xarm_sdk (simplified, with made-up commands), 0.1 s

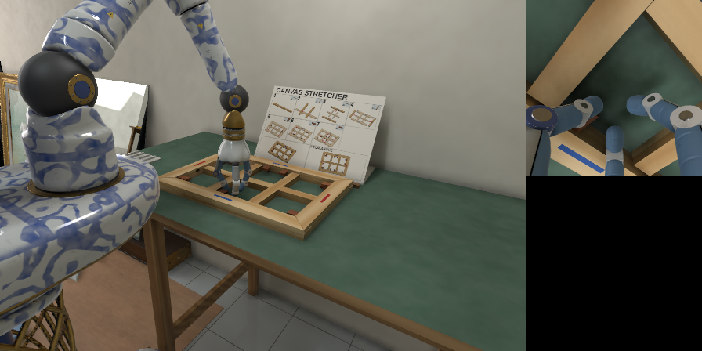R 428 -86 28, 0 0 -100, 23 -97 -1, 29, tips 0 -21 147, 19 11 146, -20 12 147. Base. Camera -218 -581 404, 79 49 -38, 54 -84 3
arm.set_servo_cartesian([428.4, -86.0, 27.5, -179.7, 0.2, 13.5])
arm.set_gripper_position(171)
arm.move_thumb(0.0, -21.3, 146.9)
arm.move_index(19.4, 11.4, 146.5)
arm.move_middle(-19.6, 12.0, 146.5)
base.move(0.0, 0.0, 0.0)

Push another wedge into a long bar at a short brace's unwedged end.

arm.set_servo_cartesian([431.5, -87.8, 31.8, -179.7, 0.2, 13.5])
arm.set_gripper_position(168)
arm.move_thumb(0.0, -20.3, 145.9)
arm.move_index(19.5, 11.5, 146.4)
arm.move_middle(-19.8, 11.9, 146.5)
